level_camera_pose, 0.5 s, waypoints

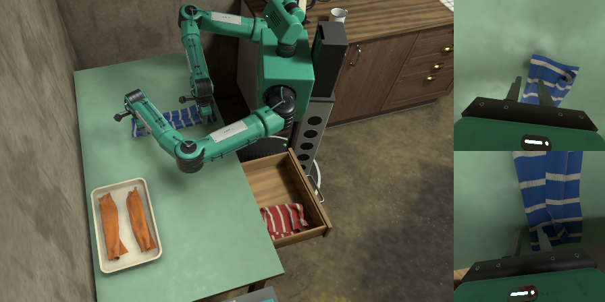R -79 1303 1158, -2 100 6, -31 -7 95, 34. L -345 1304 1086, -1 100 7, -31 -7 95, 34. Base. Camera 2139, 2 80 60, 100 -2 0
R480826540498600506469493595034 L414826521499600507469493595034 B500500500

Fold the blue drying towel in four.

R480831542498600507473493596034 L413831523499600507472493596034
